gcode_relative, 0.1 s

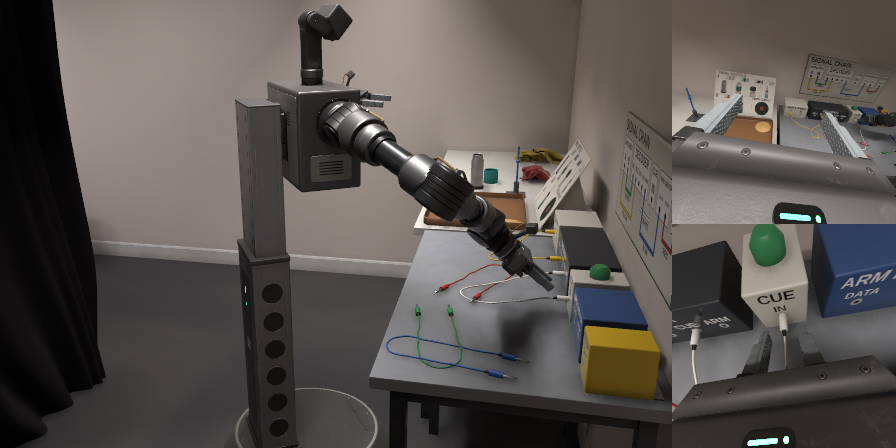R 500 -534 907, 66 -38 -65, -50 -87 0, 37. L 421 354 1272, 81 -59 -7, -59 -81 -7, 110. Base. Camera -487 -1811 1551, 30 91 -30, 95 -32 -2

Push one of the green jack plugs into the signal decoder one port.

T1 G91 G1 X-14.7 Y2.2 Z2.0 A0.2 B0.2 C4.0 S36.6
